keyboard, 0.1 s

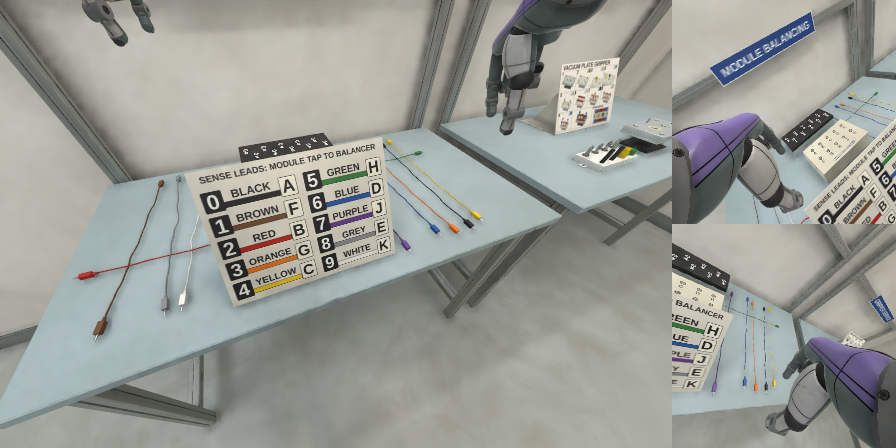R 232 126 338, 17 98 -11, 21 7 98, 36, tips 15 11 124, 15 81 125, 6 43 75, -10 40 66. L -246 31 365, 15 99 5, 12 4 -99, 38, tips 15 -9 125, 15 -82 126, 6 -43 75, -10 -40 66. Base. Head 0 46. Camera 508, 0 72 70, 100 0 0

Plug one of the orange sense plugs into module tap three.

R> d8 f17 s6 k1 e3 l2 x15 thumb 0 2 0 index 0 -4 0 L> f7 s3 i1 q1 l2 x15 thumb 0 -2 0 index 0 3 0
